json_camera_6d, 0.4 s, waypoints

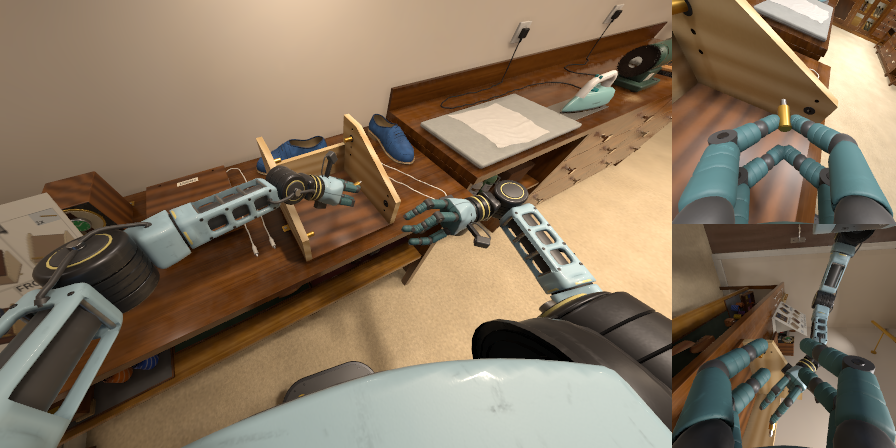R 170 10 498, -95 29 -5, -14 -57 -81, 32, tips 18 -24 131, 19 24 131, -19 24 131, -19 -23 131. L 44 -89 634, 67 -3 74, 69 40 -60, 6, tips 18 12 131, 19 -11 129, -19 -5 128, -19 4 128. Base. Camera 591, 0 -60 -80
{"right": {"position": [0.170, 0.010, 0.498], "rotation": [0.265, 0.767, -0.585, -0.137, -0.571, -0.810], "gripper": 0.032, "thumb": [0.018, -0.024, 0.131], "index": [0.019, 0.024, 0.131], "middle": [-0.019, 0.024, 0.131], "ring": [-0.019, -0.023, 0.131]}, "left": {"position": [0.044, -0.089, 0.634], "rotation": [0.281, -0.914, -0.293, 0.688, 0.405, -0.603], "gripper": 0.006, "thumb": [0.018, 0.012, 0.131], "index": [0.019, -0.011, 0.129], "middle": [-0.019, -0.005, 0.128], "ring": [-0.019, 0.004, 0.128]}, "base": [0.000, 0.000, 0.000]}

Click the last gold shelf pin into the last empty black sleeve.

{"right": {"position": [0.170, 0.010, 0.497], "rotation": [0.265, 0.767, -0.585, -0.136, -0.571, -0.810], "gripper": 0.032, "thumb": [0.018, -0.024, 0.131], "index": [0.019, 0.025, 0.131], "middle": [-0.019, 0.023, 0.131], "ring": [-0.019, -0.023, 0.131]}, "left": {"position": [0.082, -0.042, 0.675], "rotation": [0.589, -0.570, -0.573, 0.489, 0.816, -0.308], "gripper": 0.000, "thumb": [0.018, -0.019, 0.112], "index": [0.018, 0.033, 0.087], "middle": [-0.019, 0.032, 0.095], "ring": [-0.019, -0.032, 0.094]}, "base": [0.000, 0.000, 0.000]}
